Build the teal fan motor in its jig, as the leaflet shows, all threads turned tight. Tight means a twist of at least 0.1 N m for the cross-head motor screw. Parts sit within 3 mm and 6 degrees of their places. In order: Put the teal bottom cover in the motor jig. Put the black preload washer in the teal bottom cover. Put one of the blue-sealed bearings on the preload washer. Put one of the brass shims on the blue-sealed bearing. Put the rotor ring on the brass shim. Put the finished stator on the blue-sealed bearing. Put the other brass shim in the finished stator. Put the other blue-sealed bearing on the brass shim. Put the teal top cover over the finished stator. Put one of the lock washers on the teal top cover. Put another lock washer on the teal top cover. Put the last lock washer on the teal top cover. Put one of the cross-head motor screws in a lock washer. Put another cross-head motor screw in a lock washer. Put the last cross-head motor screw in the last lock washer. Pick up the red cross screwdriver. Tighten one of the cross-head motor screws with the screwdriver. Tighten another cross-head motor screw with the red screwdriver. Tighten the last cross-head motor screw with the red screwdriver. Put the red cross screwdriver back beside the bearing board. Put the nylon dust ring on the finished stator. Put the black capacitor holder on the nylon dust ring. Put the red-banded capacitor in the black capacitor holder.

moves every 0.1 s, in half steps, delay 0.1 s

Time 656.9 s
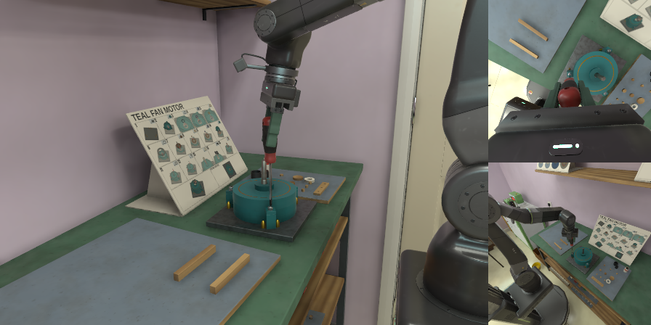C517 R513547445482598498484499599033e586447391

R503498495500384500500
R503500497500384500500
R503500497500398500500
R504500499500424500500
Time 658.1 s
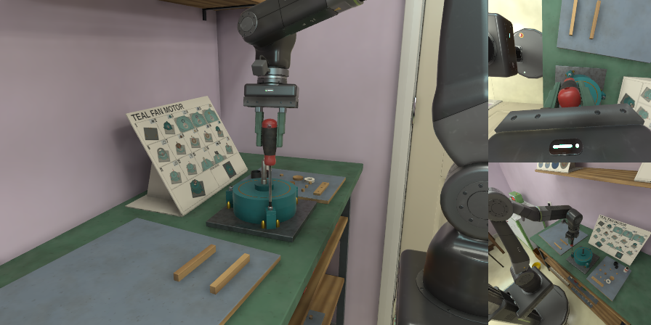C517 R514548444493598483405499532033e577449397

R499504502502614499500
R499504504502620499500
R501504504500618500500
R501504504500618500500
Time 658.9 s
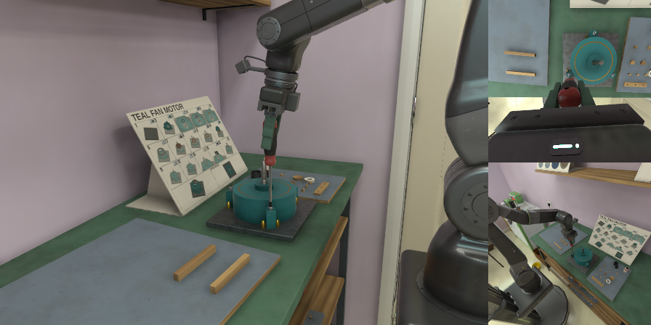C517 R513549445484598509542499591033e587447390

R505504503500614500500
R505504503500616500500
R504504501500618500500
R506504500500620500500
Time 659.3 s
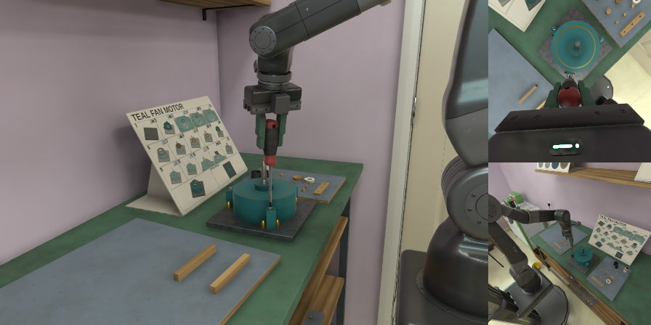C517 R514549446494598518592499538033e585447390

R506504498500620500500
R506504498500618500500
R505504496500618500500
R505504496501620502500
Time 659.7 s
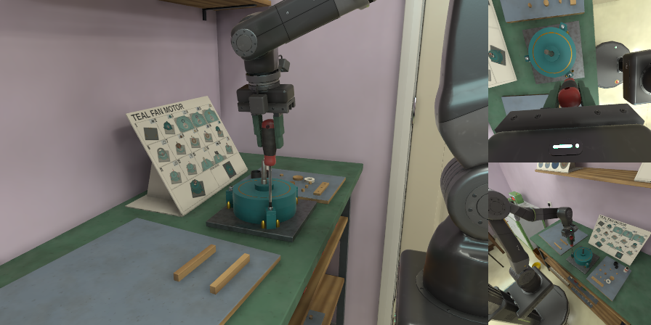C517 R515549446510598516589499454033e578448393

R503504495500620500500
R501504496500618500500
R501504496500608500500
R501504496501584502500
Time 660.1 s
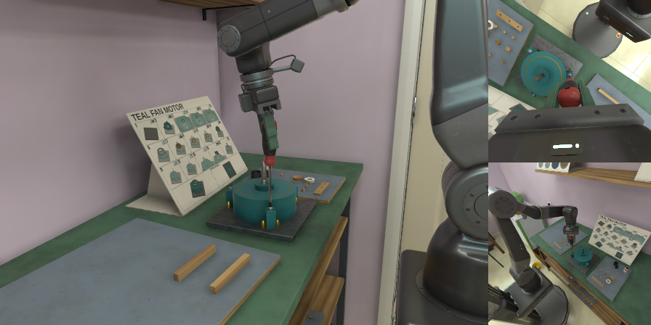C517 R515549445519598501511499401033e571450396

R501504498501556502500
R501504498501528502500
hold
R500504500500502500500
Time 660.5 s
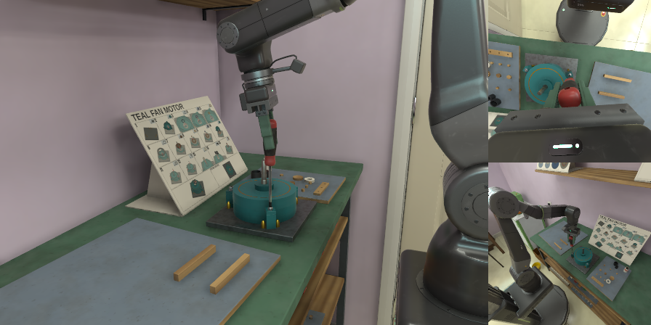C517 R515549445518598495478499403033e571450398

hold
hold
R502496499501492502500
R502488499501480502500
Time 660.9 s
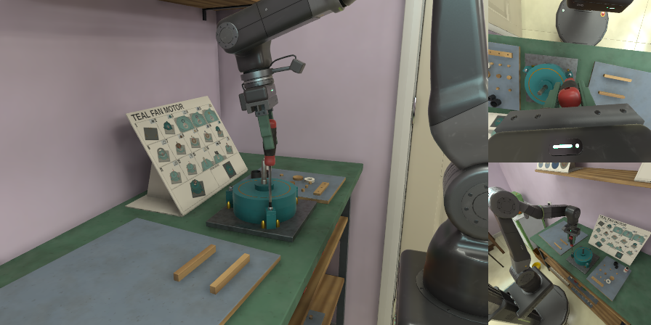C517 R515549445518598494478499403033e570450398

R502488499500466500500
R502494501502448499500
R502498501502422499500
R501498502500398500500
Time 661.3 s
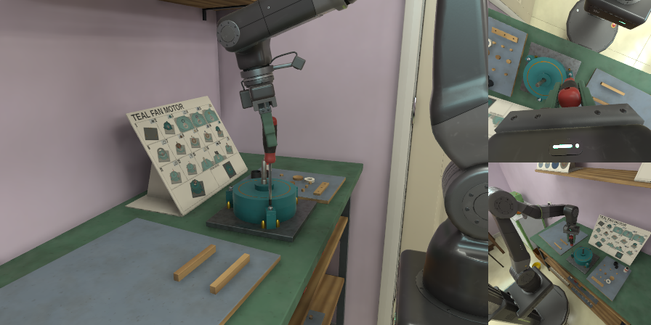C517 R515547445518598501510499400033e572450396

R501498502500388500500
R501500502500386500500
R499500502500384500500
R497498503500384500500
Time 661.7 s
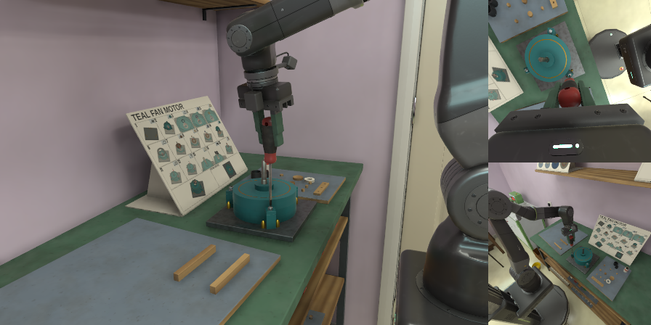C517 R515547446512598515580499440033e576448393

R498498501500386500500
R498498501500386500500
R498498499500384500500
R498500499500384500500
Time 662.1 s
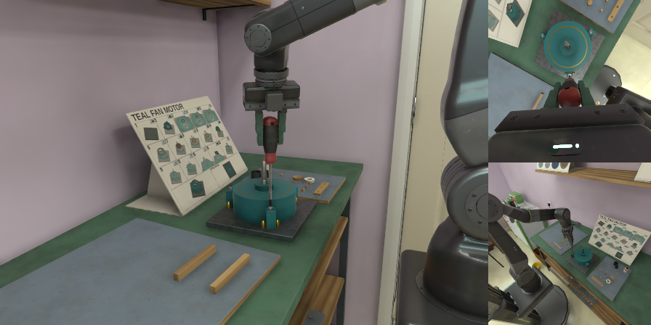C517 R514547446497598518598499522033e583447390

R498500499502384499500
R497500497501384498500
R497498497499384498500
R499498496500384500500
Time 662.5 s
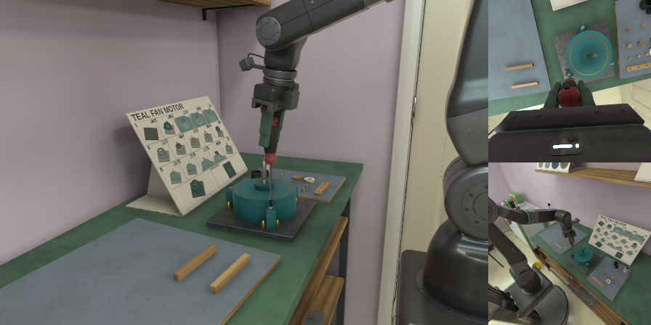C517 R513547446485598512556498583033e587447390

R501500496500384500500
R501500496502384499500
R501500496500384500500
R501498496500384500500
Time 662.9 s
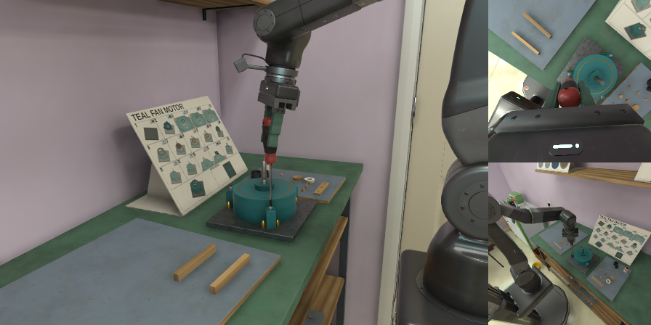C517 R513547445482598495463498593033e585447392

R503500495500384500500
R503500495500390500500
R503500497500412500500
R504498499500438500500
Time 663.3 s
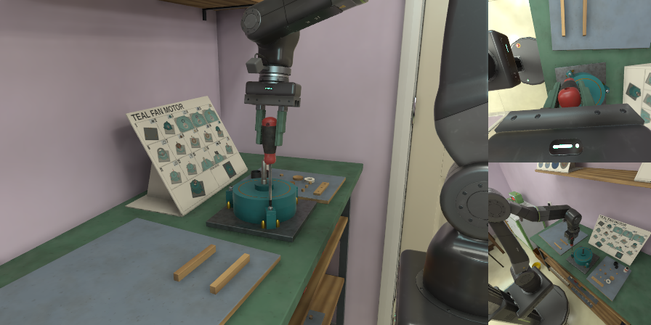C517 R513547444492598483407499536033e579448396

R504500499500466500500
R502502499
R501506498
R499510498502504499500
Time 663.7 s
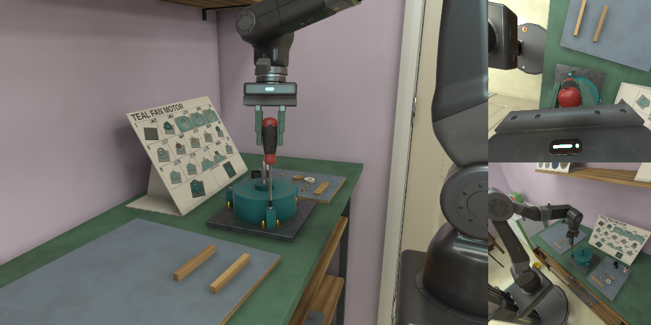C517 R514548444496598482401499515033e577449398

R500508500502524499500
R500504500500550500500
R499504502500580500500
R499504502500604500500
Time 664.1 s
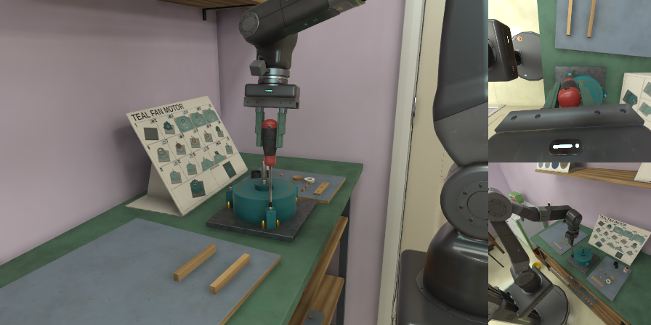C517 R514549444491598483408499540033e578448397

R499504502502616499500
R499504502502620499500
R499504504500620500500
R502504506500618500500
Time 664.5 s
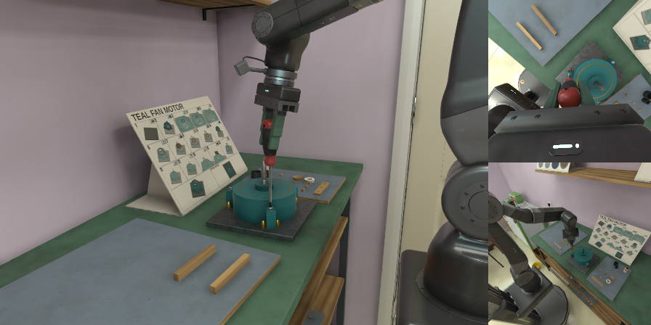C517 R513549444482598496470498595033e584447393

R502504506500616500500
R504504505500614500500
R503504503499614498500
R503504503499614498500
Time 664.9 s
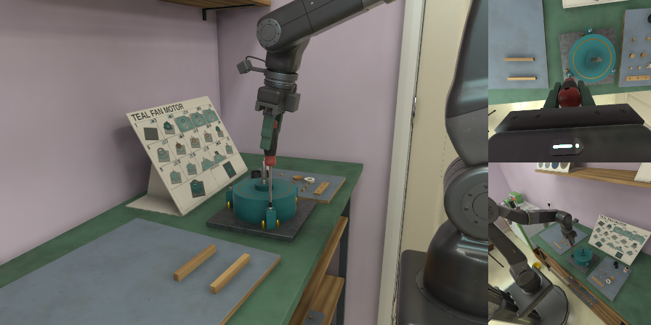C517 R513549445484598511552499586033e587447390

R505504503500614500500
R507504502500616500500
R506504500500618500500
R506504500500620500500
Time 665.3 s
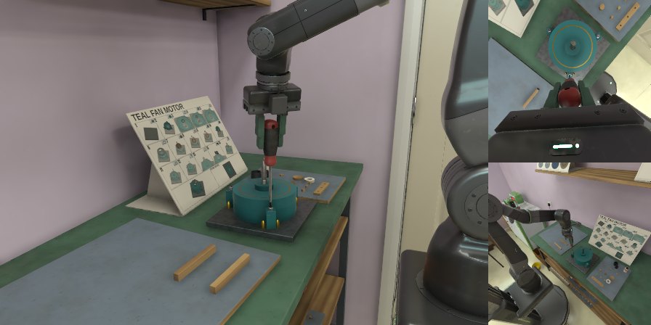C517 R514549446498598519598499518033e584447390

R506504498500620500500
R506504498500620500500
R505504496500618500500
R505504494500618500500
